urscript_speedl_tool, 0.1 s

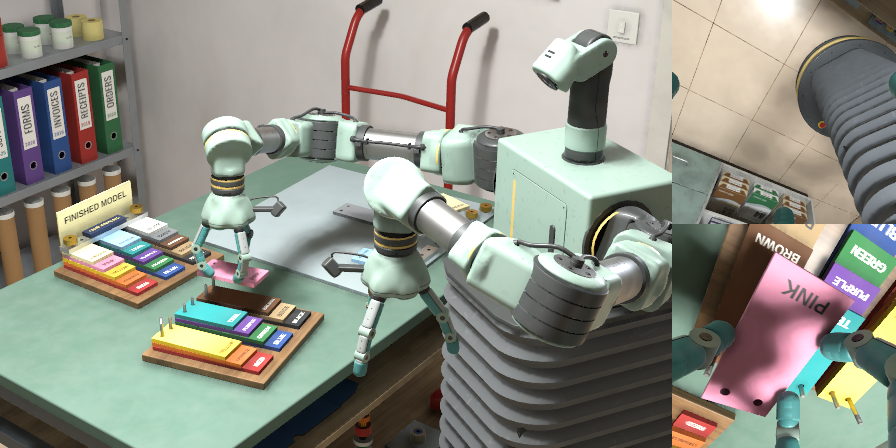R -204 883 1678, -3 100 -8, -43 -8 -90, 60, tips 0 -45 147, 28 20 146, -28 20 146. L 74 791 1275, 0 100 0, -38 0 93, 142, tips 0 82 147, 71 -41 147, -71 -41 147. Base. Camera 1840, -1 43 90, 100 1 0

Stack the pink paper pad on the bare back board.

speedl(in_tool([-0.020, 0.271, 0.024, -0.02, 0.01, -0.07]), a=5) # right
rq_move(173) # right
set_thumb([0.000, 0.000, 0.000]) # right
set_index([0.000, 0.000, 0.000]) # right
set_middle([0.000, 0.000, 0.000]) # right
speedl(in_tool([0.000, 0.000, 0.000, 0.00, 0.00, 0.00]), a=5) # left
rq_move(0) # left
set_thumb([0.000, 0.000, 0.000]) # left
set_index([0.000, 0.000, 0.000]) # left
set_middle([0.000, 0.000, 0.000]) # left
set_base([0.000, 0.000, 0.00])
